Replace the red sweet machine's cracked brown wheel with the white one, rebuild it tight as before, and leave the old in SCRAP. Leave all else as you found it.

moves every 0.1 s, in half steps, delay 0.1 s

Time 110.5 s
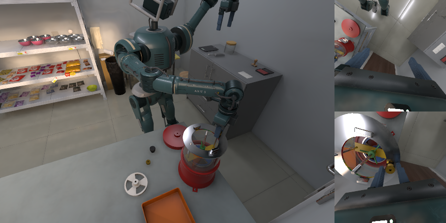C542 R556629361501600499570500572033e485579385 L580556495500600500569499572110e569529564

R500502500502602500500e500492502
R500500500500602500500
R500498500500604500500
R500500502500604498500
R500500500500604498500
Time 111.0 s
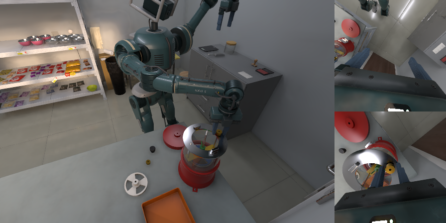C542 R556629361500600500598500482033e485578386 L580556495500600500569499572110e569529564

R500500498502604500500
R500500500502604500500e504494501
R500500500500604500500
R500498500500596500500
R500500500500560500500
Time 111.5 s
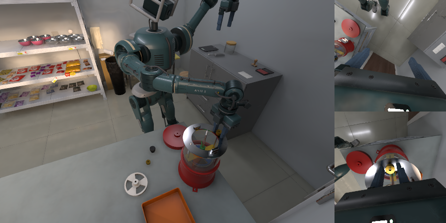C542 R556629361500600500539500408033e485578386 L580556495500600500569499572110e569529564

hold
hold
R500500500500500500467
hold
hold
